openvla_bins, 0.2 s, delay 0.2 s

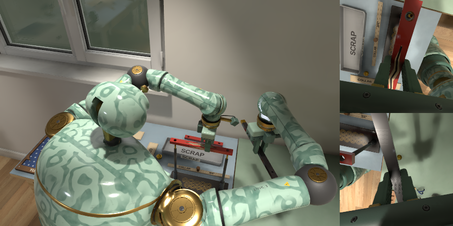R 327 134 959, 1 78 63, 99 -11 11, 17. L 150 130 1023, 2 77 64, -28 62 -74, 21. Base. Camera 1032, -1 -77 -64

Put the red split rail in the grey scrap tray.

128 128 128 128 128 128 0 127 105 159 137 131 127 0 128 128 128
